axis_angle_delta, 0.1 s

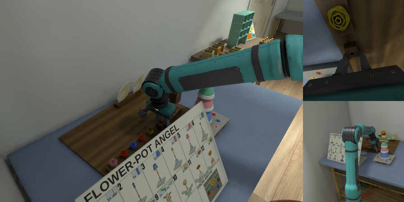R 730 136 29, 4 -26 -96, 99 15 0, 30. Base. Camera 309 607 586, 59 -56 -58, -68 -73 1

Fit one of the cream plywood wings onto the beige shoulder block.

position: -0.8 0.1 0.0; rotation: -0.04 0.04 -1.00 1.5; gripper: 0.1
base: 0.0 0.0 0.0
